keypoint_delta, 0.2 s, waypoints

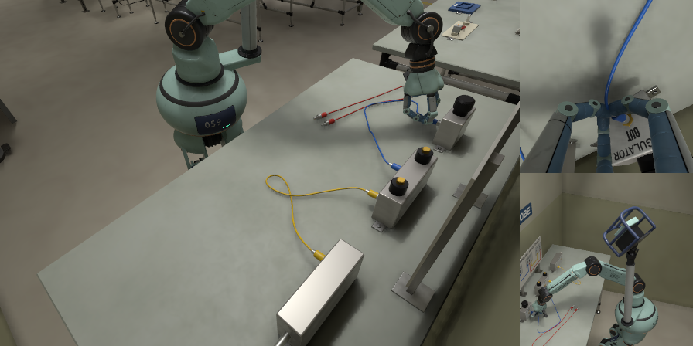R 433 542 718, 22 93 -29, 87 -32 -37, 0, tips 0 1 132, 10 6 130, -9 0 133. Camera 1430, -5 71 71, 100 6 0

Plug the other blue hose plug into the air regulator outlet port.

R503501498496501501503498498t500510491i490493492m519494486
